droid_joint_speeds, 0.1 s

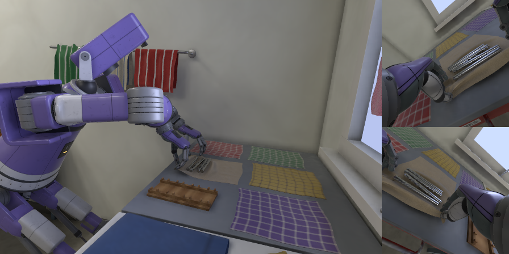R joints 135 8 -101 115 -120 95 -63, 461 70 814, 1 0 -100, 99 -15 1, 0, tips 15 42 124, 22 53 126, 2 47 125, -12 47 121. L joints 61 79 -32 133 42 -55 50, 500 263 801, 21 -3 -98, -97 15 -21, 38, tips 15 -21 125, 21 -75 126, 4 -74 125, -12 -75 122. Torso joints 260. Base. Camera 593 -818 1157, -11 97 -21, 99 12 6

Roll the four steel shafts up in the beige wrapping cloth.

[0.00, 0.00, 0.00, 0.00, 0.00, 0.00, 0.00, 1.00, 0.000, 0.000, 0.000, 0.000, 0.000, 0.000, 0.000, 0.000, 0.000, 0.000, 0.000, 0.000, -0.10, 0.12, 0.00, 0.07, -0.07, 0.09, 0.12, 0.55, 0.000, 0.000, 0.000, 0.000, 0.000, 0.000, 0.000, 0.000, 0.000, 0.000, 0.000, 0.000, 0.000, 0.000, 0.000, 0.00]
